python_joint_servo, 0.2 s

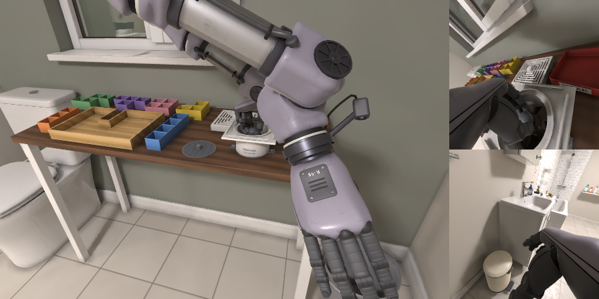R joints 38 -17 22 113 48 -52, 607 -68 134, 41 15 -90, 35 -94 0, 96, tips 15 -12 123, 26 105 124, 5 106 125, -16 106 122, -40 102 103. L joints 8 -2 54 -19 -95 156, 303 332 68, 1 1 -100, 87 -49 0, 17, tips 14 -29 124, 22 -60 125, 5 -61 125, -12 -43 56, -28 -40 51. Torso joints 774. Base. Camera 553 -344 427, -40 76 -51, 90 44 -3
right.servo_j([0.669, -0.298, 0.376, 1.970, 0.844, -0.909])
right.gripper.move(0.096)
right.move_thumb(0.015, -0.012, 0.123)
right.move_index(0.026, 0.105, 0.124)
right.move_middle(0.005, 0.106, 0.125)
right.move_ring(-0.016, 0.106, 0.122)
right.move_little(-0.040, 0.102, 0.103)
left.servo_j([0.138, -0.032, 0.940, -0.331, -1.656, 2.722])
left.gripper.move(0.017)
left.move_thumb(0.014, -0.029, 0.124)
left.move_index(0.022, -0.060, 0.125)
left.move_middle(0.005, -0.061, 0.125)
left.move_ring(-0.012, -0.043, 0.056)
left.move_little(-0.028, -0.040, 0.051)
torso.move(0.774)
base.move(0.000, 0.000, 0.000)

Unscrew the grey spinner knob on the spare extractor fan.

right.servo_j([0.646, -0.297, 0.418, 1.984, 0.849, -0.938])
left.servo_j([0.153, -0.025, 0.929, -0.289, -1.681, 2.766])
left.gripper.move(0.002)
left.move_thumb(0.017, -0.060, 0.111)
left.move_index(0.021, -0.044, 0.118)
left.move_middle(0.005, -0.043, 0.117)
left.move_little(-0.028, -0.041, 0.051)
